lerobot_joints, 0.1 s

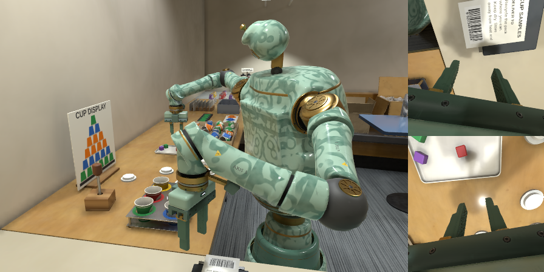R joints 64 104 -66 116 120 -92 -29, 332 -513 116, 0 0 -100, -94 35 0, 33. L joints 63 58 -43 109 129 -139 45, 472 336 132, 1 0 -100, 75 66 0, 57. Torso joints 272. Base. Camera 610 872 518, -28 -92 -28, -96 29 -1
{"right_j1.pos": 64.5, "right_j2.pos": 103.8, "right_j3.pos": -65.8, "right_j4.pos": 115.9, "right_j5.pos": 120.0, "right_j6.pos": -91.6, "right_j7.pos": -28.9, "right_grip.pos": 30, "left_j1.pos": 62.7, "left_j2.pos": 57.5, "left_j3.pos": -43.0, "left_j4.pos": 108.6, "left_j5.pos": 128.6, "left_j6.pos": -139.1, "left_j7.pos": 45.0, "left_grip.pos": 52, "t1.pos": 272.1, "forward.pos": 0.0, "left.pos": 0.0, "turn_left.pos": 0.0}

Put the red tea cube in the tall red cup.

{"right_j1.pos": 67.8, "right_j2.pos": 106.2, "right_j3.pos": -71.3, "right_j4.pos": 108.0, "right_j5.pos": 120.4, "right_j6.pos": -89.5, "right_j7.pos": -41.6, "right_grip.pos": 30, "left_j1.pos": 62.9, "left_j2.pos": 57.5, "left_j3.pos": -43.1, "left_j4.pos": 108.6, "left_j5.pos": 128.8, "left_j6.pos": -139.2, "left_j7.pos": 45.1, "left_grip.pos": 52, "t1.pos": 271.5, "forward.pos": 0.0, "left.pos": 0.0, "turn_left.pos": 0.0}
